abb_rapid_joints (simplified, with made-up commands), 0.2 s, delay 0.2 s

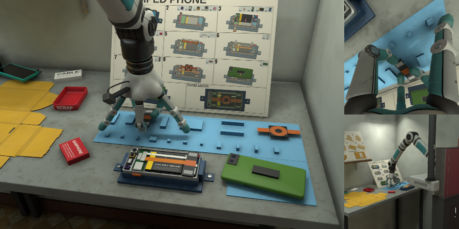R joints -7 46 93 0 41 -12, 636 68 15, 0 0 -100, 94 33 0, 35, tips 0 -26 132, 104 -34 137, 16 19 133, -16 19 133, -104 -34 137. Torso joints 689. Base. Camera 81 -281 485, 74 37 -57, 42 -91 -4
MoveAbsJ [-6.7,46.5,92.6,0.0,40.6,-12.5], v10, fine, tool0;
g_MoveTo 34.8;
Set_thumb [0.0,-26.2,131.8];
Set_index [104.4,-33.7,136.6];
Set_middle [16.4,19.0,132.9];
Set_ring [-16.3,18.9,132.9];
Set_little [-103.5,-33.8,136.8];
Set_torso [688.9];
Set_base [0.0,0.0,0.0];

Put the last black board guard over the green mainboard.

MoveAbsJ [-6.3,41.5,96.5,-0.1,41.7,-12.3], v150, fine, tool0;
g_MoveTo 31.7;
Set_thumb [0.0,-26.1,131.8];
Set_index [107.4,-34.6,134.0];
Set_middle [13.6,19.1,132.1];
Set_ring [-13.3,18.1,131.9];
Set_little [-103.3,-33.6,136.6];
Set_base [-0.1,0.0,0.0];
